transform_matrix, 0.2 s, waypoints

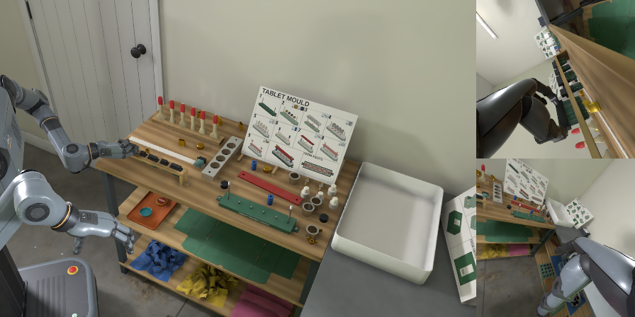R 355 -492 336, 0 0 -100, 100 0 0, 96, tips 17 -13 122, 29 106 123, 6 107 125, -18 107 121. L 483 174 99, 72 67 -18, -69 70 -15, 29, tips 16 -15 124, 26 -75 125, 6 -45 63, -14 -42 56. Base. Camera 414 -1166 1161, 28 71 -65, 95 -32 7
right matrix: 0.000 1.000 0.000 0.355 1.000 0.000 0.000 -0.492 0.000 0.000 -1.000 0.336; gripper: 0.096; thumb: 0.017 -0.013 0.122; index: 0.029 0.106 0.123; middle: 0.006 0.107 0.125; ring: -0.018 0.107 0.121
left matrix: -0.028 -0.694 0.720 0.483 -0.232 0.705 0.670 0.174 -0.972 -0.148 -0.180 0.099; gripper: 0.029; thumb: 0.016 -0.015 0.124; index: 0.026 -0.075 0.125; middle: 0.006 -0.045 0.063; ring: -0.014 -0.042 0.056
base: 0.000 0.000 0.000

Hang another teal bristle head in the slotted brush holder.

right matrix: 0.000 1.000 0.000 0.355 1.000 0.000 0.000 -0.492 0.000 0.000 -1.000 0.337
left matrix: -0.019 -0.695 0.718 0.481 -0.234 0.702 0.673 0.174 -0.972 -0.155 -0.176 0.079; gripper: 0.014; thumb: 0.020 -0.036 0.120; index: 0.025 -0.055 0.121; ring: -0.013 -0.042 0.056
base: 0.000 0.000 0.001
